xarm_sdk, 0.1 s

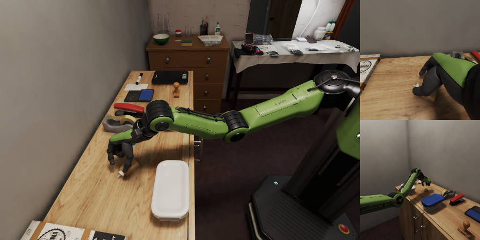R 710 -501 857, 44 14 -89, 29 -96 0, 25, tips 15 18 125, 15 74 125, 6 43 74, -10 40 66. Camera 795 -100 1327, -51 -58 -64, -74 67 -3
arm.set_servo_cartesian([709.7, -501.4, 857.3, -179.9, -27.4, 16.8])
arm.set_gripper_position(225)
arm.move_thumb(14.9, 18.5, 124.5)
arm.move_index(14.6, 74.5, 125.5)
arm.move_middle(6.5, 43.3, 74.4)
arm.move_ring(-10.1, 40.4, 65.7)

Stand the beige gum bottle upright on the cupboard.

arm.set_servo_cartesian([709.8, -501.6, 845.0, -180.0, -27.5, 17.0])
arm.set_gripper_position(223)
arm.move_thumb(14.8, 18.6, 124.5)
arm.move_index(14.5, 74.2, 125.4)
arm.move_middle(5.7, 43.7, 74.4)
arm.move_ring(-10.1, 40.4, 65.8)
